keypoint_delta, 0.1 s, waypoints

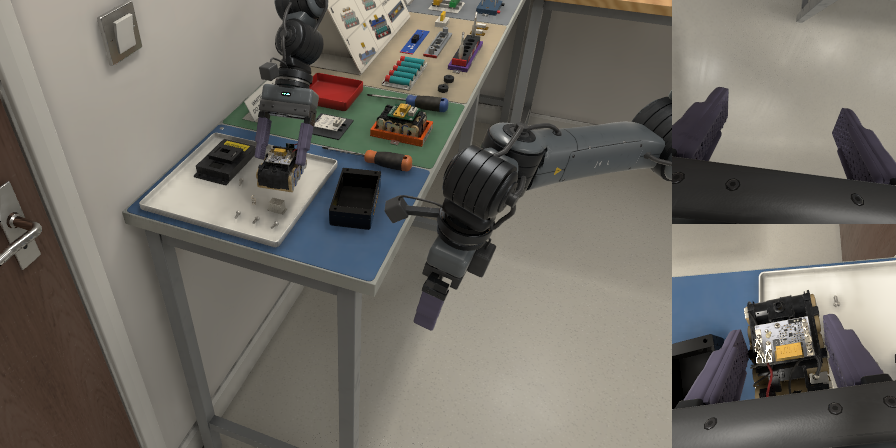R -109 629 949, -17 76 -62, -96 0 28, 68. L 137 633 603, -12 99 9, 47 -2 88, 94. Base. Camera 742, -1 64 77, 100 1 0

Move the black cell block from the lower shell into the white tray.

R473500498487499503507499501 L500501500 B500500500
